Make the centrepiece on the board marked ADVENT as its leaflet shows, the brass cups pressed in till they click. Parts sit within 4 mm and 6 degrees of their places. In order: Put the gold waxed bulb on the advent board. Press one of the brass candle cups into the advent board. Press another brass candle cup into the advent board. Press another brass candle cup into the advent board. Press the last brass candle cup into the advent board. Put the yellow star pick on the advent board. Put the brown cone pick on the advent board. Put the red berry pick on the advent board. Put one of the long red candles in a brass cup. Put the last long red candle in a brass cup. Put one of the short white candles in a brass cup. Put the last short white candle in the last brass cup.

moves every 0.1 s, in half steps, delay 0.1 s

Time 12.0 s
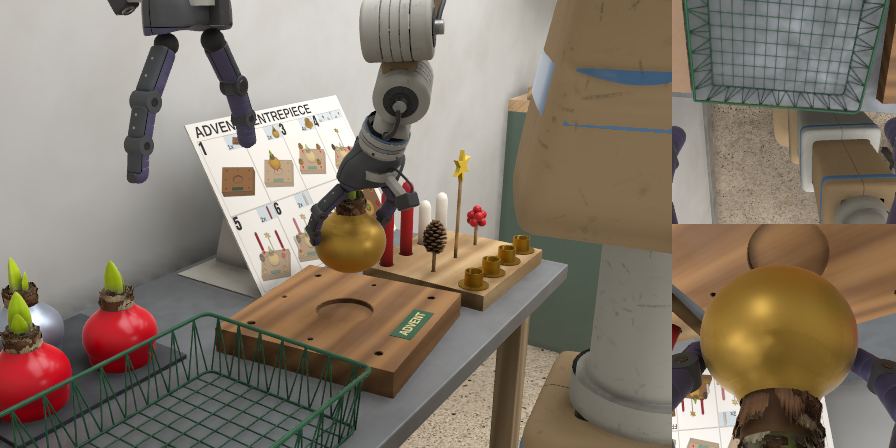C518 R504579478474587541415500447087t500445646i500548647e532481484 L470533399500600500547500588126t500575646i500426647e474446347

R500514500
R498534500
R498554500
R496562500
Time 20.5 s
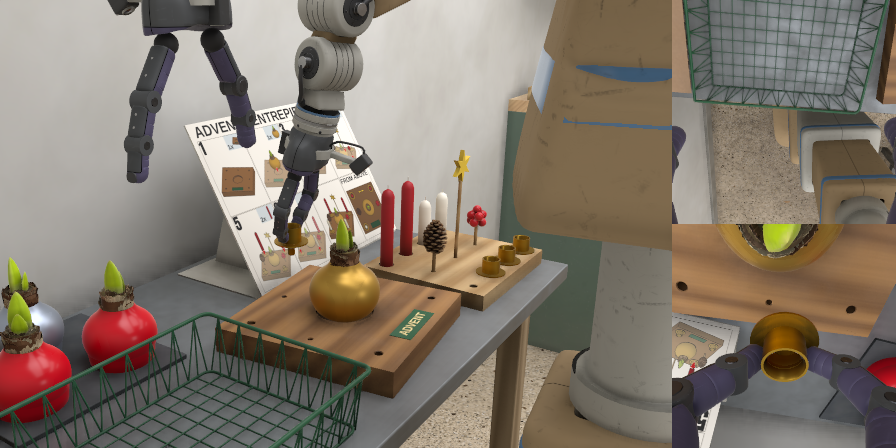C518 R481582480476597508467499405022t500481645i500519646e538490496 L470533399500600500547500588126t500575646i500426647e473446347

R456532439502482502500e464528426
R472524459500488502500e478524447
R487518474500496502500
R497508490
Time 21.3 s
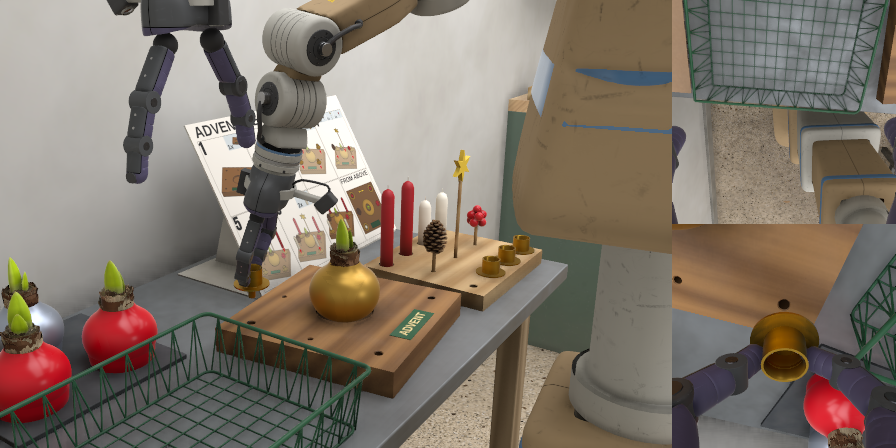C518 R472590468475597505478500402022t500481645i500519646e532494484 L470533399500600500547500588126t500575646i500426647e474446347

R502508502
R502520502
R502530502
R502534502
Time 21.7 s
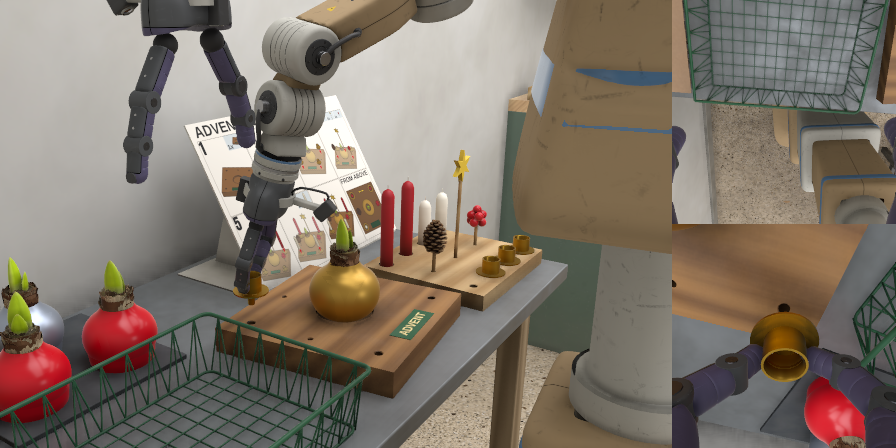C518 R471594468475597505478500402022t500481645i500519646e532498482 L470533399500600500547500588126t500575646i500426647e474446347

R502530500
R502520498
R504514500
R504512500
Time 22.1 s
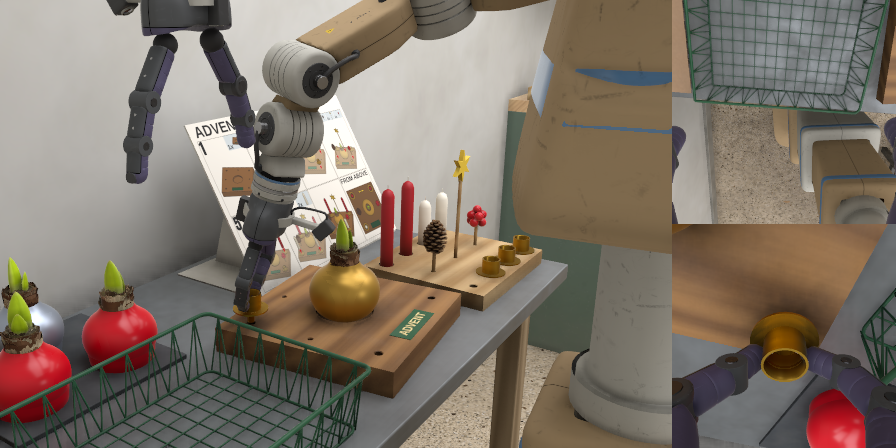C518 R471600468475597505478500402022t500481645i500519646e533502480 L470533399500600500547500588126t500575646i500426647e474446347

R504506500
hold
hold
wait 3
R506496501
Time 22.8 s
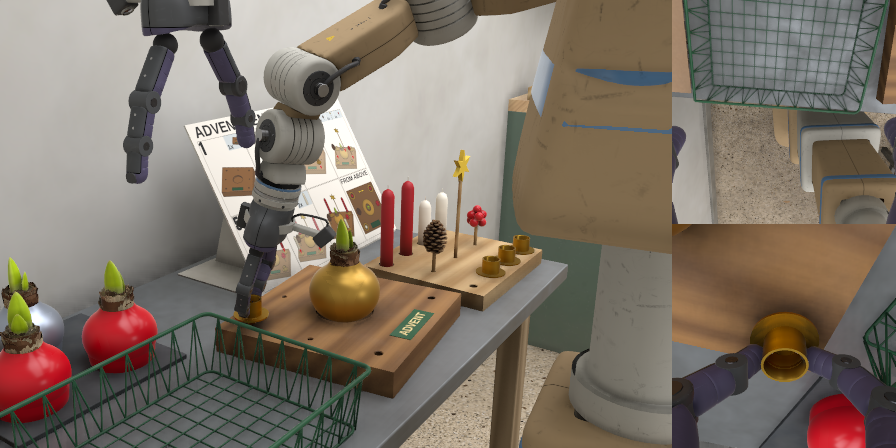C518 R471601468475597505478500402022t500481645i500519646e533503479 L470533399500600500547500588126t500575646i500426647e474446347

hold
hold
hold
R504504502
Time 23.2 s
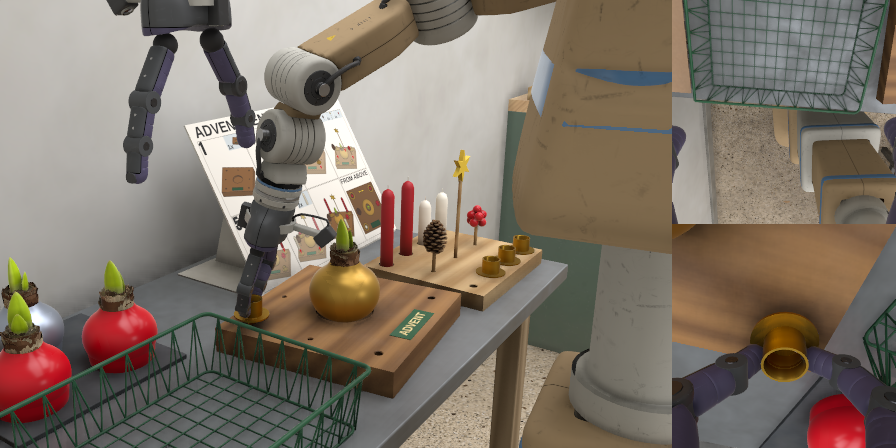C518 R471601468475597505478500402022t500481645i500519646e533503480 L470533399500600500547500588126t500575646i500426647e474446347

R504514502
R506518501
R506518501
R506516501
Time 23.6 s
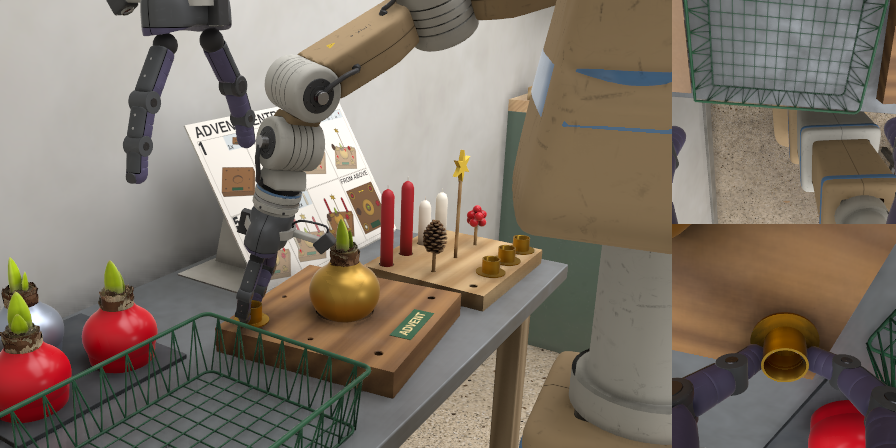C518 R471604468475597505478500402021t500481645i500519646e533505478 L470533399500600500547500588126t500575646i500426647e474446347

R508518501
R508518501
R508514501
R508506501
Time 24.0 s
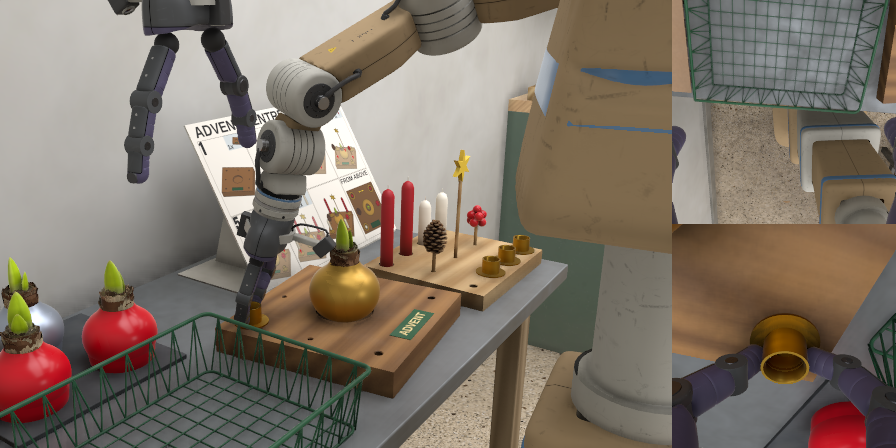C518 R471604468474596506478500402021t500481644i500519645e533506477 L470533399500600500547500588126t500575646i500426647e474447348

R508498501
R508492501
R508488501
R508488501
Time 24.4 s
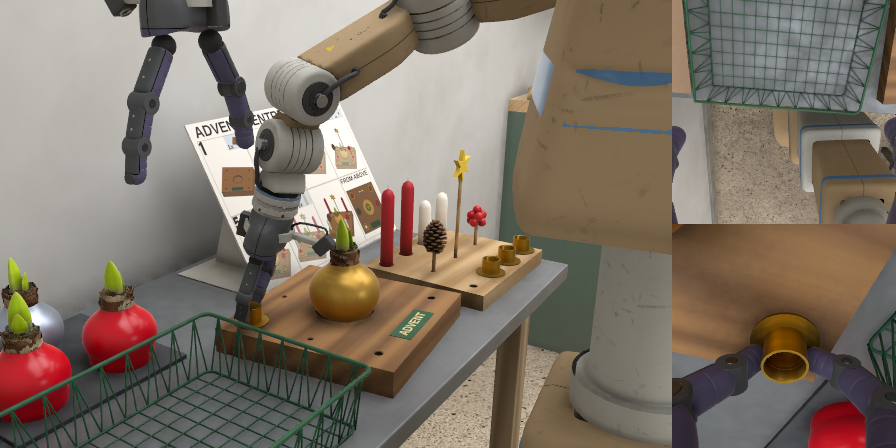C518 R471604468475597505478500402022t500481645i500519646e533505478 L469534399500600500547500588126t500575646i500426647e474446347

hold
hold
hold
R506494501t500515494i500476490
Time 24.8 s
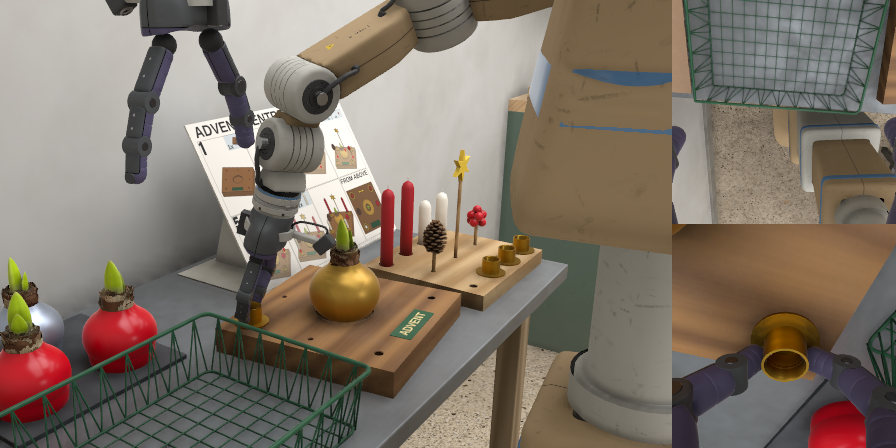C518 R471604468475597505478500402022t500481645i500520646e533505479 L469533399500600500547500588126t500575646i500426647e474446347

R506496501t500505498i500491497
Rt500499500i500501500
Rt500497500i500503500
R506494503t500495500i500504500
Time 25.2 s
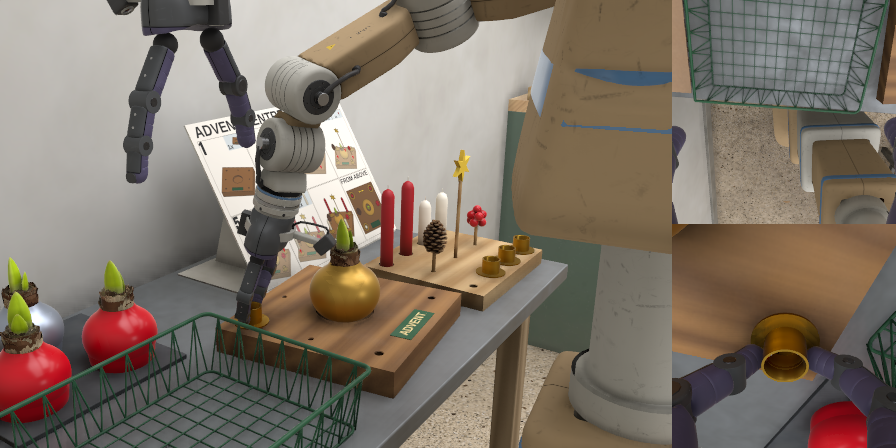C518 R471604468475597505478500402027t500479645i500522646e533505479 L470533399500600500547500588126t500575646i500426647e474446347

R506490503t500489500i500510500
R506472503t500491501i500511500
R511452507i500507500
R529434525500506500500i500502500e506446553
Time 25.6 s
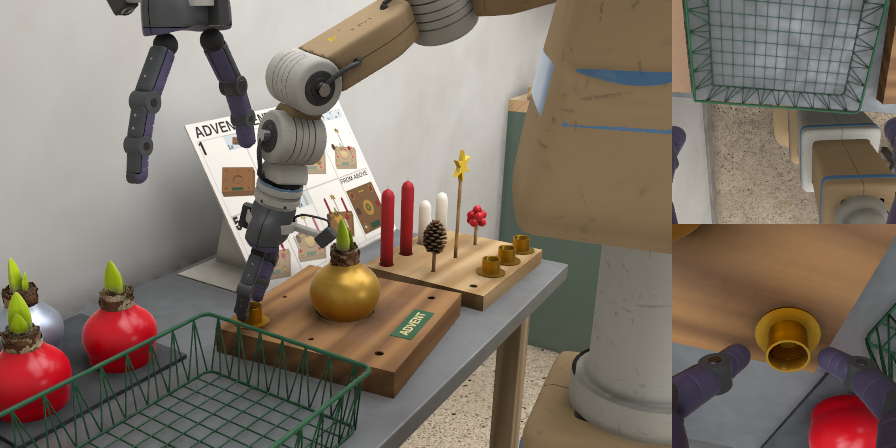C518 R472599469475597506478500402047t500469646i500532646e533501483 L470534399500600500547500588126t500575646i500426647e474446347

R546422543500512500500i500499500
R560420555498520498500
R568424560498524498500
R574428560500524498500
